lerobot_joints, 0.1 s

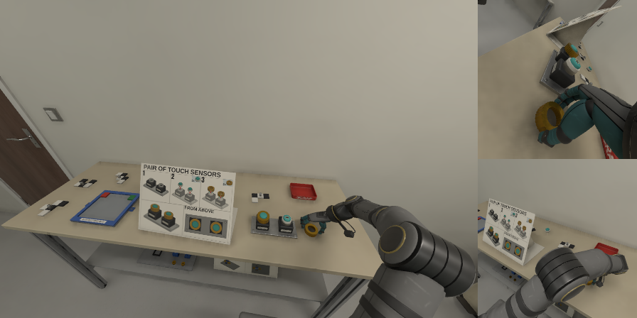R joints 43 39 22 92 27 59 -113, 483 -92 20, 0 0 -100, 31 95 0, 56, tips 12 5 105, 18 74 105, 3 74 105. Torso joints 518. Base. Camera 28 170 660, 83 11 -55, 13 -99 0
{"j1.pos": 43.2, "j2.pos": 39.4, "j3.pos": 22.3, "j4.pos": 91.7, "j5.pos": 27.0, "j6.pos": 59.1, "j7.pos": -112.8, "grip.pos": 70, "thumb_x.pos": 12.3, "thumb_y.pos": 5.4, "thumb_z.pos": 104.5, "index_x.pos": 18.2, "index_y.pos": 74.3, "index_z.pos": 105.3, "middle_x.pos": 3.1, "middle_y.pos": 73.7, "middle_z.pos": 105.3, "t1.pos": 517.9, "forward.pos": 0.0, "left.pos": 0.0, "turn_left.pos": 0.0}

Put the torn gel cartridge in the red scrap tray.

{"j1.pos": 44.1, "j2.pos": 35.2, "j3.pos": 22.4, "j4.pos": 94.3, "j5.pos": 29.9, "j6.pos": 57.7, "j7.pos": -108.7, "grip.pos": 78, "thumb_x.pos": 12.3, "thumb_y.pos": 1.2, "thumb_z.pos": 104.5, "index_x.pos": 18.2, "index_y.pos": 76.5, "index_z.pos": 105.3, "middle_x.pos": 3.1, "middle_y.pos": 77.4, "middle_z.pos": 105.3, "t1.pos": 518.0, "forward.pos": -0.1, "left.pos": 0.0, "turn_left.pos": 0.0}
